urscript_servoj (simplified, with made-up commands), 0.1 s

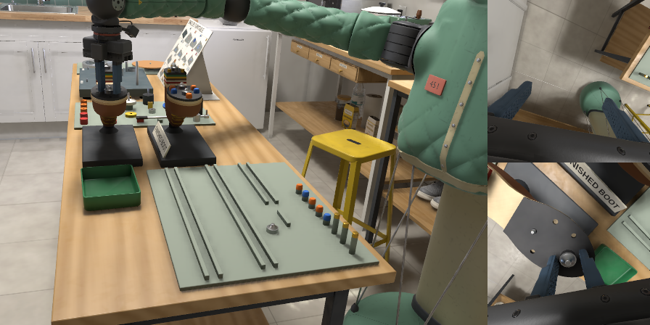R joints 102 49 -99 81 -83 91 168, 901 -395 997, 0 0 -100, -69 72 0, 33. L joints 4 110 11 114 114 -95 26, 564 563 1156, 0 0 -100, 0 -100 0, 110. Torso joints 570. Base. Camera 1142 788 1306, -44 -81 -39, -89 45 7
right: servoj([1.7786, 0.8513, -1.7221, 1.4079, -1.4402, 1.5941, 2.9255])
right: rq_move(178)
left: servoj([0.0714, 1.9191, 0.1848, 1.9865, 1.9915, -1.6496, 0.4529])
left: rq_move(0)
set_torso([0.570])
set_base([0.000, 0.000, 0.0000])

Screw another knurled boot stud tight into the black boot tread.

right: servoj([1.7767, 0.8527, -1.7178, 1.4094, -1.4434, 1.5930, 2.8513])
